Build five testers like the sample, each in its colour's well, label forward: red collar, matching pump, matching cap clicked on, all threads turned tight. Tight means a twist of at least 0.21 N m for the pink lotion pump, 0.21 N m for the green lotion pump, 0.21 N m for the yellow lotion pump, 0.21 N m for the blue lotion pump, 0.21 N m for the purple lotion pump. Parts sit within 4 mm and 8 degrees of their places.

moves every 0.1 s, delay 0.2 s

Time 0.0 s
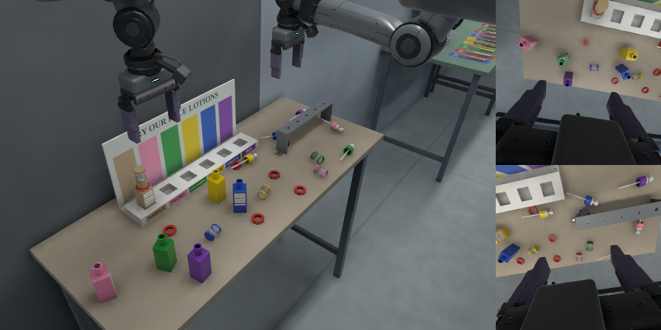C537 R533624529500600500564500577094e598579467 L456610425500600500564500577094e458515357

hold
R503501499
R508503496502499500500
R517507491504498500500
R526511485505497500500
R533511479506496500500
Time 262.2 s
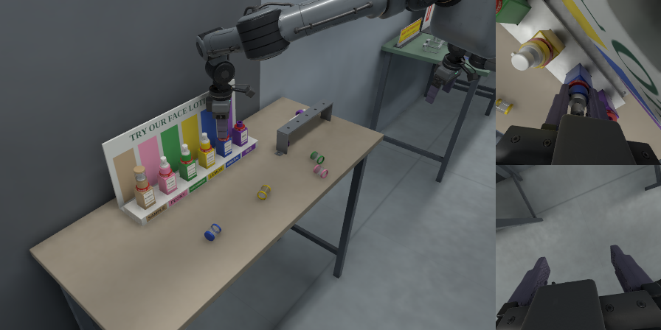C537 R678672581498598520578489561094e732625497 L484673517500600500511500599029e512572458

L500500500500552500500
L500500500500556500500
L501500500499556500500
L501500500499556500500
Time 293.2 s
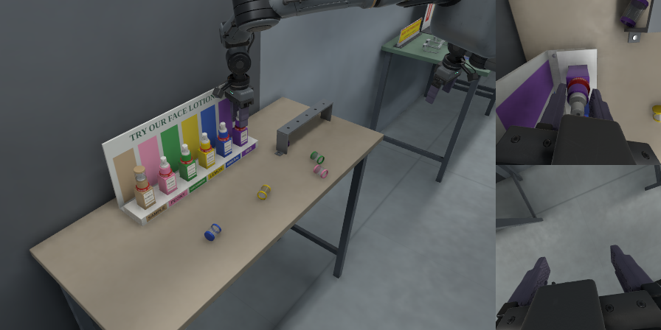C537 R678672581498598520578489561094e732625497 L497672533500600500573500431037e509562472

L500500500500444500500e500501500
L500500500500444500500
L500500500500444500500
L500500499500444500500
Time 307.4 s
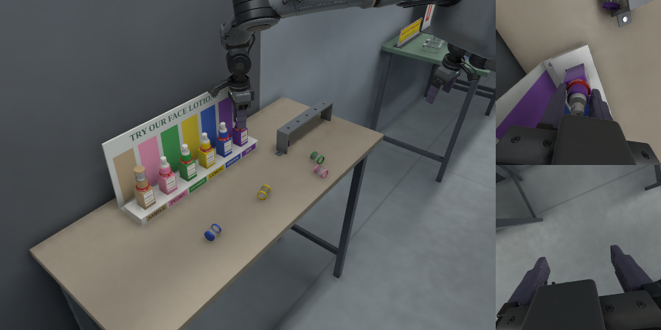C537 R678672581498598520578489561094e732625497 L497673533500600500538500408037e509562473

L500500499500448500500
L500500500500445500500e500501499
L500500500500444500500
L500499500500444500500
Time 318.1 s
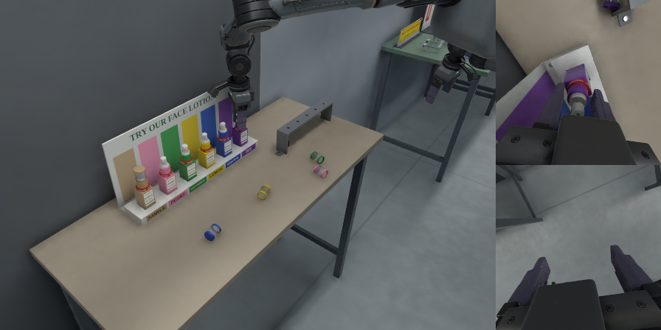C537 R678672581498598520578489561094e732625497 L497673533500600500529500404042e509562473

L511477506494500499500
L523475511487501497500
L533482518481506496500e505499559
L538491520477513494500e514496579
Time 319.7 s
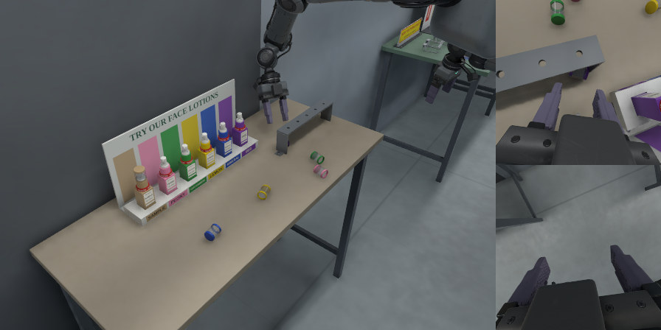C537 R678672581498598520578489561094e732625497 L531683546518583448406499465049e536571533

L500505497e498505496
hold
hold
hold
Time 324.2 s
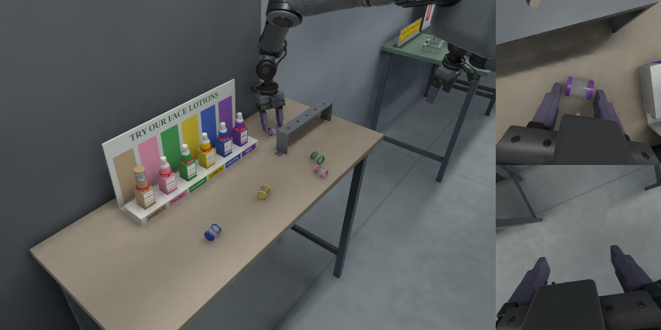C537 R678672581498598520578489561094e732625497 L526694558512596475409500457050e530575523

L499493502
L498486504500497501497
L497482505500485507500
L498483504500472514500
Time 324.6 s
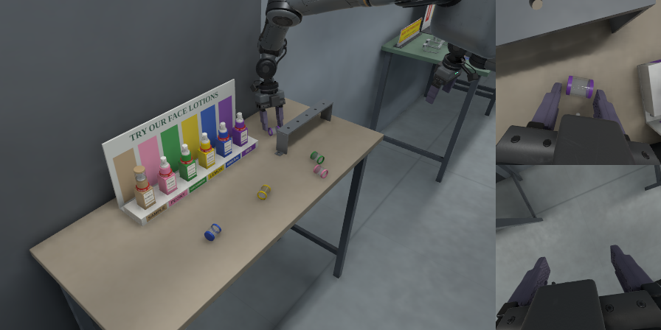C537 R678672581498598520578489561094e732625497 L526691559512596475410500456050e528573523

L500485502502464517500
L502488500503459518500
L504492498504456518500
L507495497506456518500
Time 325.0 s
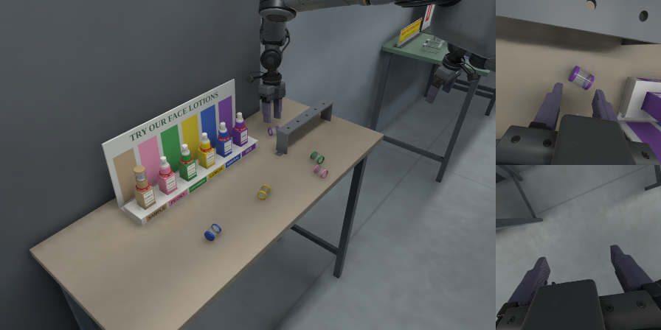C537 R678672581498598520578489561094e732625497 L526684560500598481446484418047e523570516

L508497496508457517500
L508499495509458516500e497504492
L506502496509464513500
L504505496508471510500
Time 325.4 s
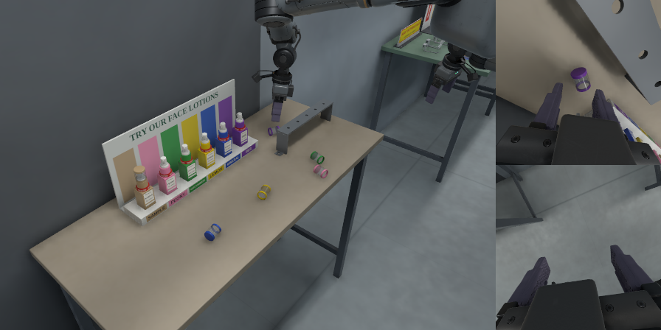C537 R678672581498598520578489561094e732625497 L529682559485598487512489401047e520572511

L502507496505481506500
L500508498502491503500
hold
hold
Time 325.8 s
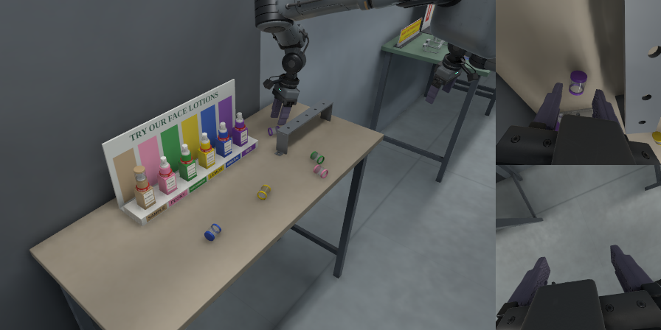C537 R678672581498598520578489561094e732625497 L530685557478597489541499409047e521575510

L500500500500500500500
hold
L500502500
L498507499
L496514498
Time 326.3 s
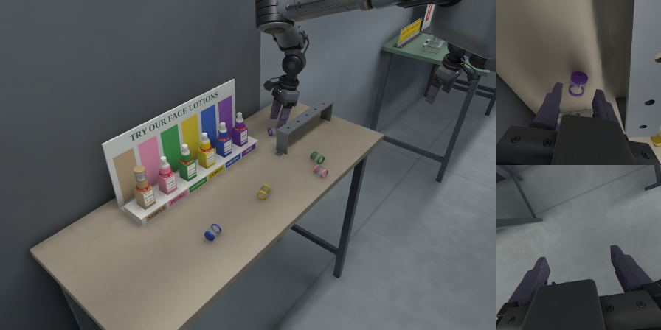C537 R678672581498598520578489561094e732625497 L530686557478597489542500409047e521576510

L495520498
L495521498500500500473
L496516499
L498510499
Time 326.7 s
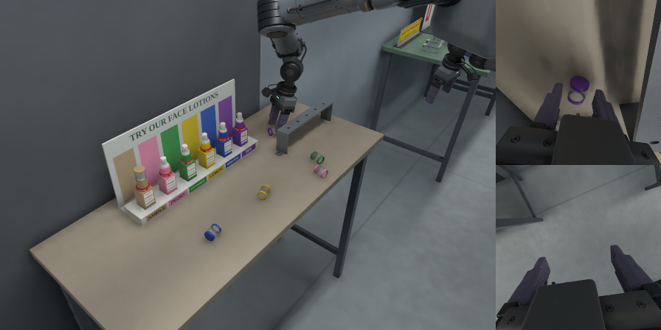C537 R678672581498598520578489561094e732625497 L528694556478597489542499409047e523580511

L499505500
hold
L500500500
L500500500501500500490
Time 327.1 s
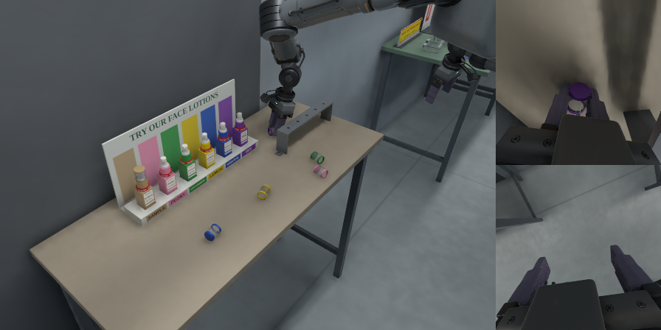C537 R678672581498598520578489561094e732625497 L527696556478597489542499409029e524581511

L500500500501500500490
hold
hold
L501493500
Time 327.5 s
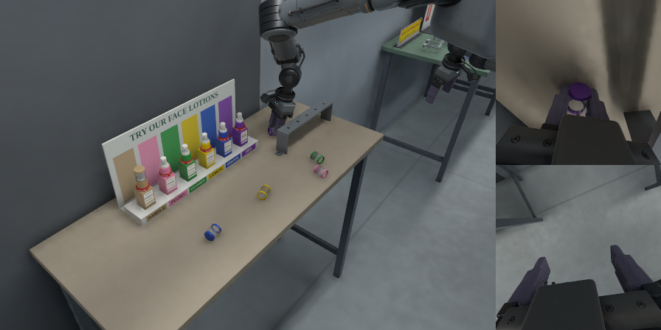C537 R678672581498598520578489561094e732625497 L527696556478597490542500409029e524581510

L501485500501499500500
L500472502507496501500
L499463502514492502500e479479471
L495463500523485502500e475477453
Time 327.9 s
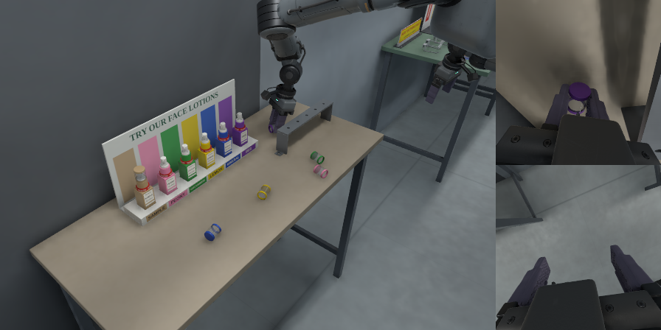C537 R678672581498598520578489561094e732625497 L528690557477597494544505410029e520577507

L491468498530479501500e477480439
L486474493533477499500
L483478491534477496500
L482481489533478494500e498490428
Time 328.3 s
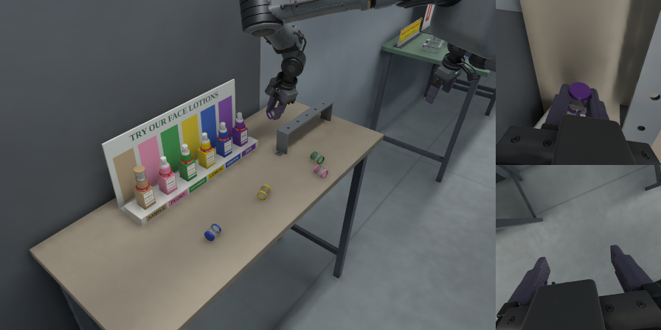C537 R678672581498598520578489561094e731625497 L524675556473593526566538435029e511569482

L480482487532480492500e504492437
L478483486533481491500
L477483485534482489500
L477483484535484487500
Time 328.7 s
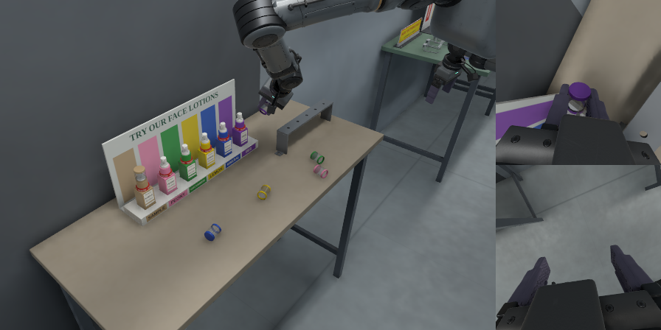C537 R678672581498598520578489561094e731625497 L516667550469575558586549482029e511564456

L476483483535486485500
L476483482535488484500
L476483481534490482500
L478486480527493484500
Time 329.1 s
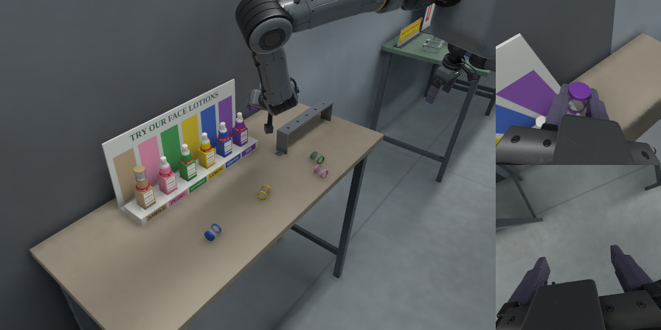C537 R678672581498598520578489561094e732625497 L505659543467546583594526523029e513564449

L479490479518496489500
L484497485510498494500
L492504493
L498506499500500499500
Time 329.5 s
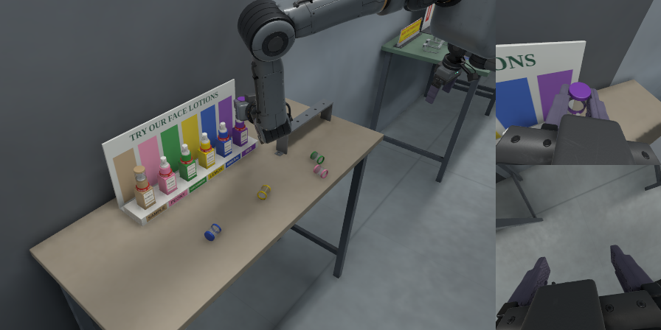C537 R678672581498598520578489561094e732625497 L497655535467526591594500534029e514567448

hold
L500501500500500500500
hold
hold
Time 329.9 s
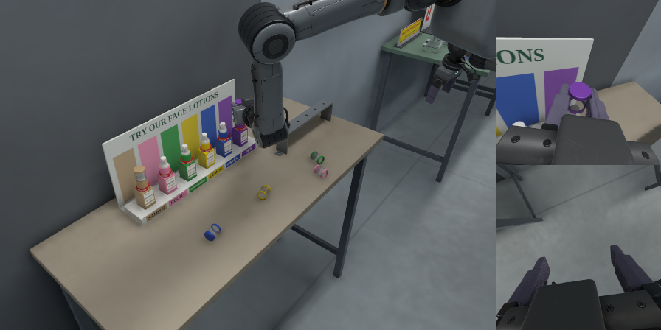C537 R678672581498598520578489561094e732625497 L496656535468526591594499534029e514569449

L500502500
L499504500
L499507500
L500510500
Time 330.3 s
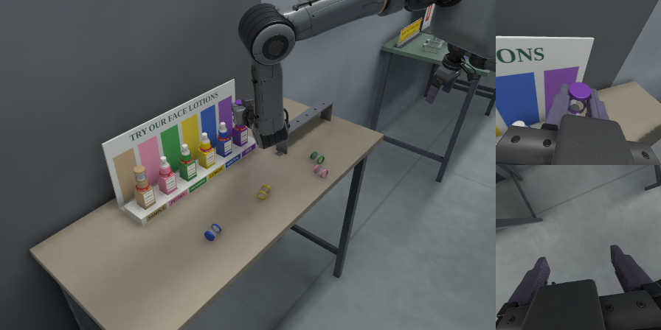C537 R678672581498598520578489561094e732625497 L496657535468526591594499534029e514569449

L501511500
L500510500
L500508500
L500506499
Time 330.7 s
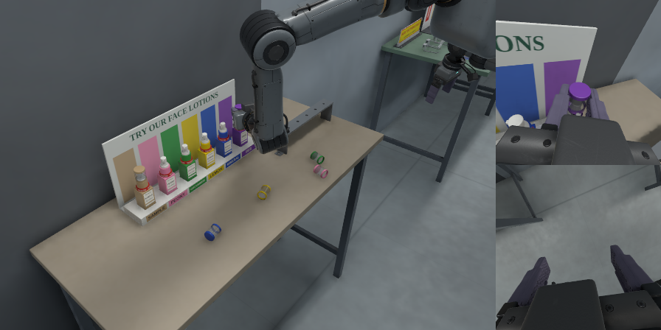C537 R678672581498598520578489561094e732625497 L496662535468526591594499534029e515573451

hold
L500501500
hold
hold
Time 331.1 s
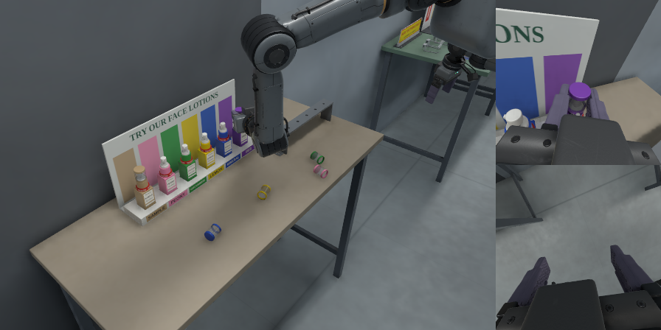C537 R678672581498598520578489561094e732625497 L496663535468526591594499534029e515575451

L499503500
L499505501
hold
L500501500
hold
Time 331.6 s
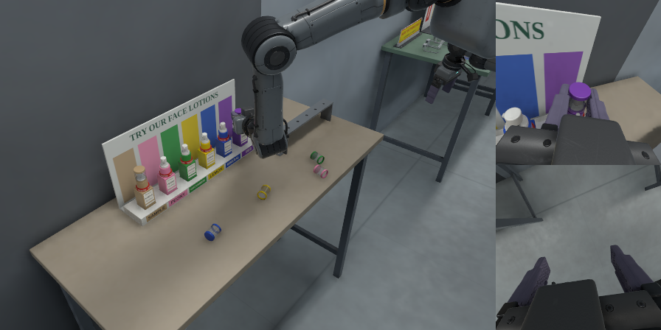C537 R678672581498598520578489561094e732625497 L496665535468526591594499534029e515576452

hold
L500503500
L500506500
L501509499
L502511499498500499500
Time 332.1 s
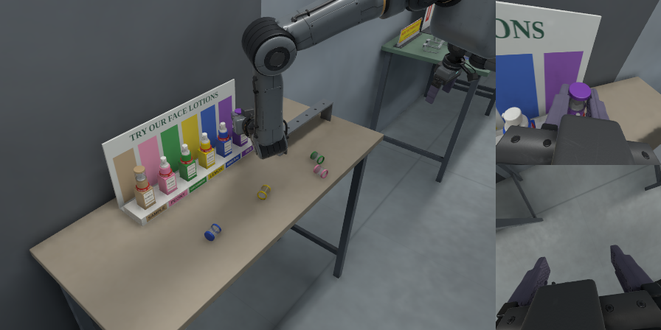C537 R678672581498598520578489561094e732625497 L496665535468525591594499534029e516577452

hold
L502511498
hold
hold
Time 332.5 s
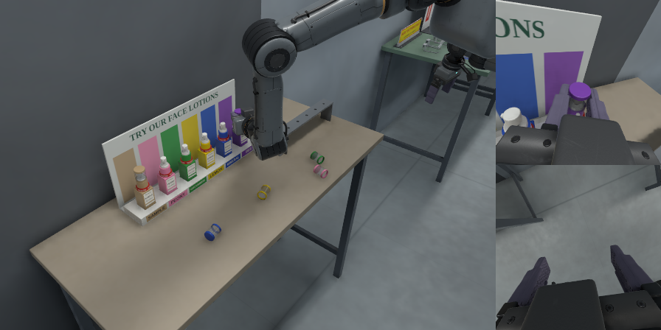C537 R678672581498598520578489561094e732625497 L496665535468524592594498534029e516578453

L502508498
L502505498
L502503498
L501502498498500499513
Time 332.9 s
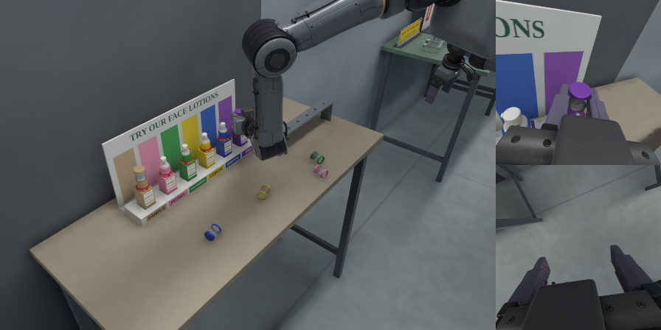C537 R678672581498598520578489561094e732625497 L496665535467524591594499534029e516577452

hold
hold
hold
L501500499
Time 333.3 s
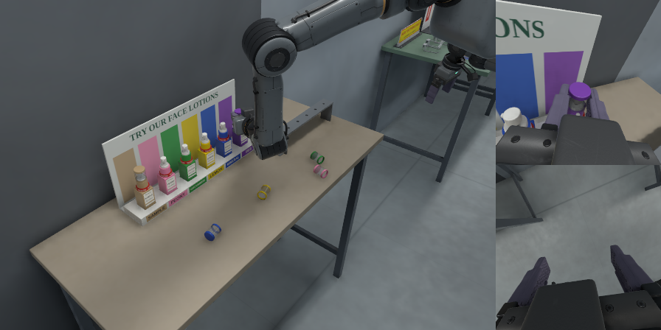C537 R678672581498598520578489561094e732625497 L496665535468525591594499534037e516577452

hold
hold
hold
L502495495
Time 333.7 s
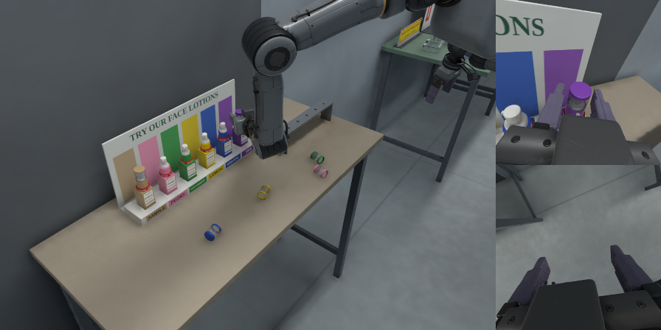C537 R678672581498598520578489561094e732625497 L496665535468526591594498534042e515576452

L506490490499500500505
L518490484494500497500
L531495482488499492500
L538505486480499487500
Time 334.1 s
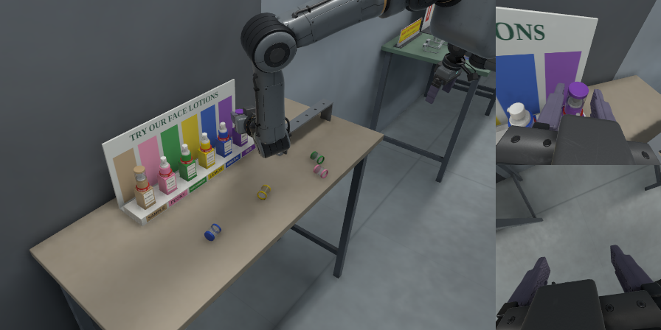C537 R678672581498598520578489561094e732625497 L500662531468530590594498534042e515571448

L541514492473499484500
L541517494471498483500
L540518494471497483500
L538517494472497484500
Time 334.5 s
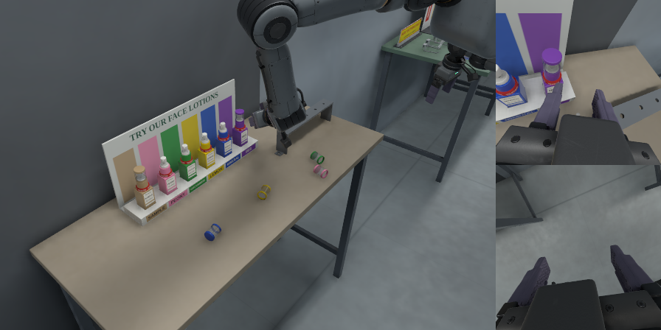C537 R678672581498598520578489561094e732625497 L517667526476566571592491539047e514556442

L535515494474497486500
L534514493474497487500
L534514493473496487500
L533513494473495487500e492527543
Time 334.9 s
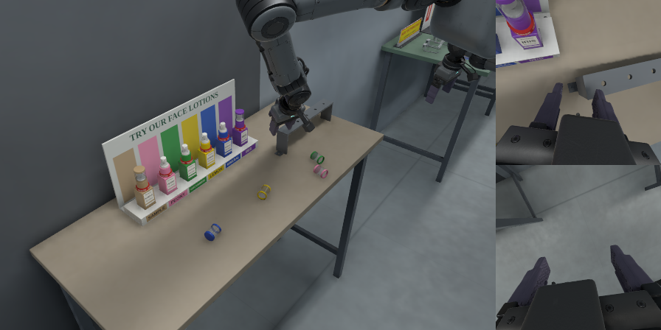C537 R678672581498598520578489561094e732625497 L534673523491592538587488547047e513557446

L536514493472495487500e495532556
L537513493470495488500e500536563
L537514493474496491500
L532515495481497494500
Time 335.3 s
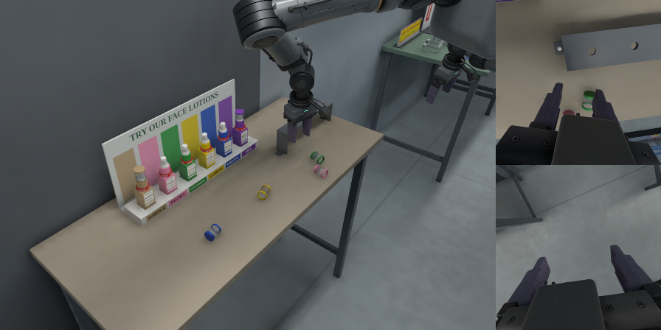C537 R678672581498598520578489561094e732625497 L549679519509600498582494557047e511570467

L521515495489498496500
L510512497
L503507498
hold
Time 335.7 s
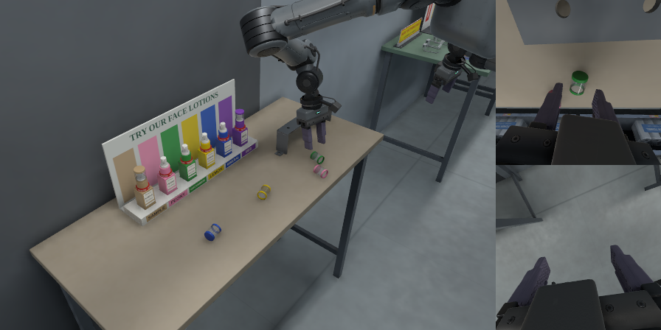C537 R678672581498598520578489561094e732625497 L559685517515597480580500560047e514579479

hold
L500500501
hold
L501506499
L502513498
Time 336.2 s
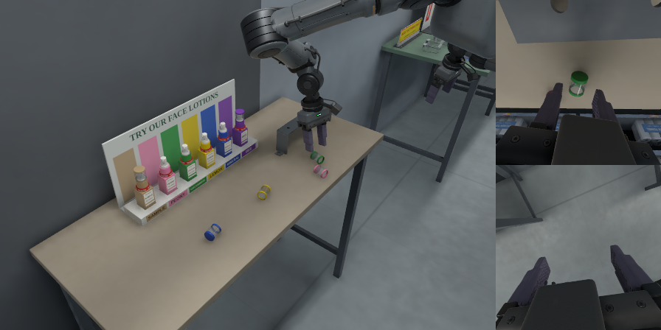C537 R678672581498598520578489561094e732625497 L559686517515597480580500560047e514579479

L503518496
L503521495500500500473
L503518496
L502512497
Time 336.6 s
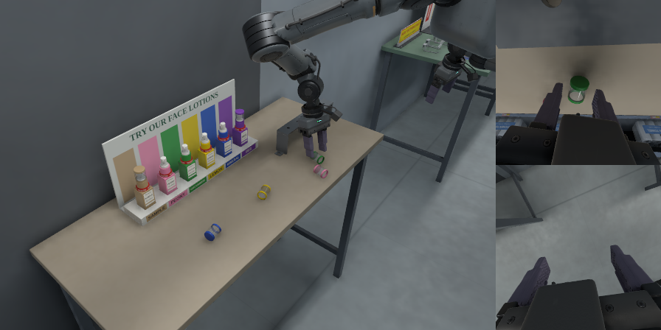C537 R678672581498598520578489561094e732625497 L560693516515597480580500560047e515583480

L501506499
hold
L500501500500500500490
L500501500500500500490
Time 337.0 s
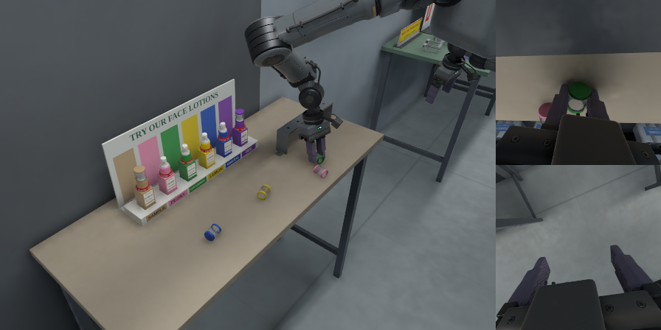C537 R678672581498598520578489561094e732625497 L561696515515597480580500560029e516584480

L500501500500500500490
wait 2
L500494501
L497486501500500501500
L483479497501499503500
L468476493502498506500
L457478489505497511500
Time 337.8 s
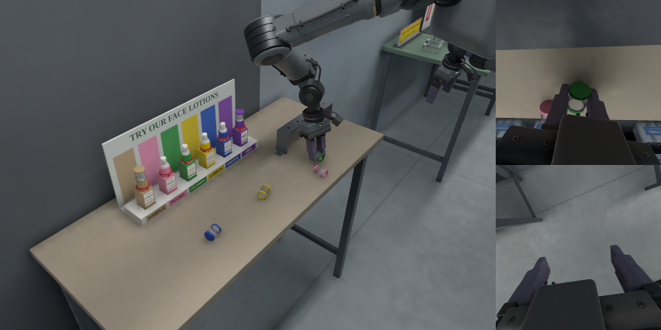C537 R678672581498598520578489561094e732625497 L560692515514597481580500560029e514581478

L451483487509495517500
L449485486511494520500
L449486487513494522500
L449485489514494522500
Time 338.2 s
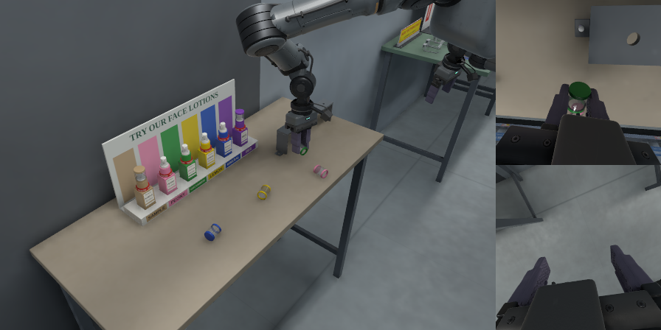C537 R678672581498598520578489561094e732625497 L540683510495599491575510565029e511570463

L451485488514493522500
L454485489514494520500
L457486490514495518500
L460486490513496517500
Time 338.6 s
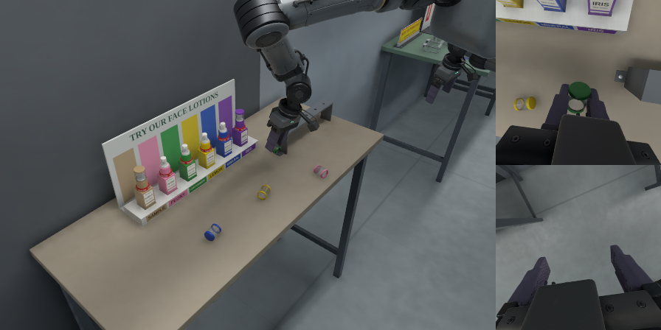C537 R678672581498598520578489561094e731625497 L518677505463593509563518575029e512558448

L462486490513496516500
L462486491513496516500
L460485490514497516500
L459485490515497517500
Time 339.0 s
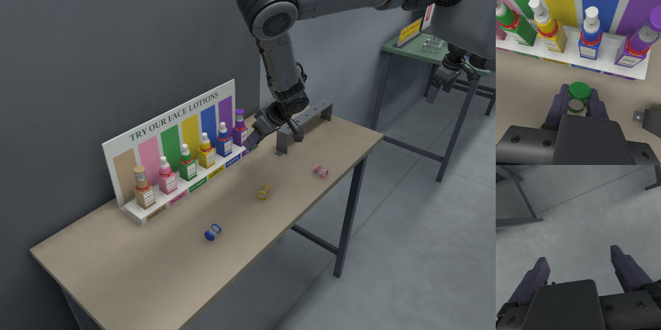C537 R678672581498598520578489561094e732625497 L501670500441578522553517583029e514553441

L457484489516497518500
L454482488517497519500
L452481487518498519500
L453481487516499518500
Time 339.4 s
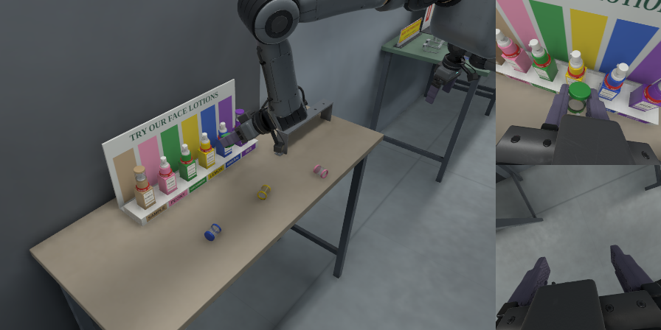C537 R678672581498598520578489561094e732625497 L482663495423554533545510589029e514559442

L457483488513499514500e500515508
L463488489508499508500
L472494493504500504500
L486503495
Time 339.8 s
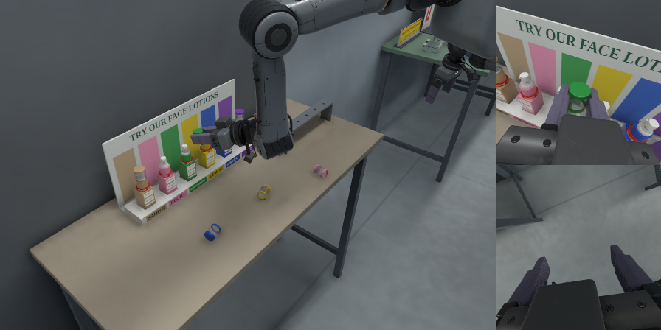C537 R678672581498598520578489561094e732625497 L462655489412527540541501591029e514565445

L496507499
L500505501
hold
hold
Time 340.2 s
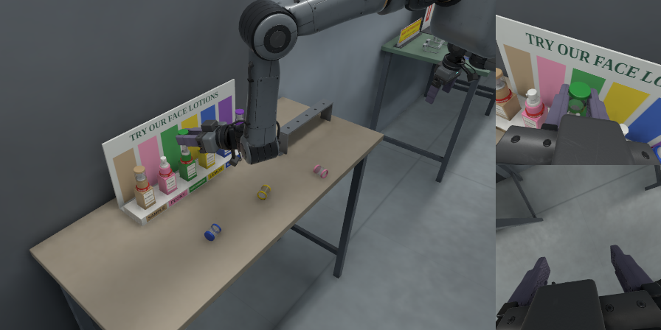C537 R678672581498598520578489561094e732625497 L457656488412525540542500591029e514566445

L500503500500500499500
L500506500499500498500
L501509500
L501510500
